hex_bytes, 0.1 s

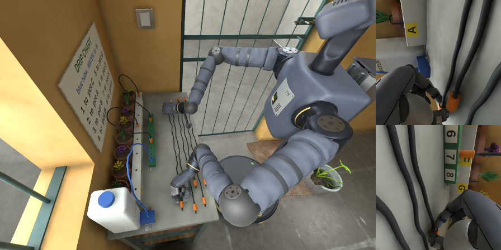R -83 739 763, -18 64 75, -97 0 -23, 0, tips 15 36 123, 16 59 124, 6 44 66, -9 40 59, -21 40 53. L 16 738 224, 13 64 -76, 99 1 17, 2, tips 15 -35 125, 15 -61 127, 6 -44 75, -10 -40 66, -21 -39 60. Base. Camera 751, 4 75 66, 100 -6 0

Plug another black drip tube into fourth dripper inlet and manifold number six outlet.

800800800800800800FFF7FF7DD8187F7825818800800800800800800800800800800800800800800800FF580B7837D08138687C88008007ED8008007EE8048007E5800800800
